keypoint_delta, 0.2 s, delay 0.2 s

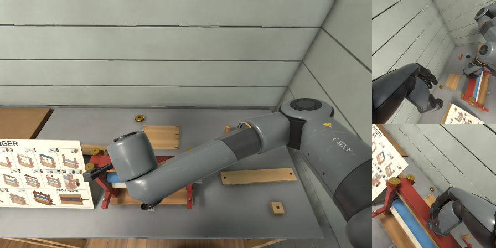R -146 479 259, -1 100 0, -31 0 95, 19, tips 19 29 122, 24 57 124, 6 71 125, -14 43 56. L -349 163 249, 1 100 1, -57 2 -82, 37, tips 17 -20 124, 26 -74 125, 6 -74 125, -13 -40 67. Base. Head 0 50. Camera 770, 0 77 64, 100 -1 0

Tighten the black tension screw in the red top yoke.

R510499503503500496502500505t500499500i500501500m500501500r500500500 L507499500495499497500499504t501500500i500500500m500500500r500500500 B500500500
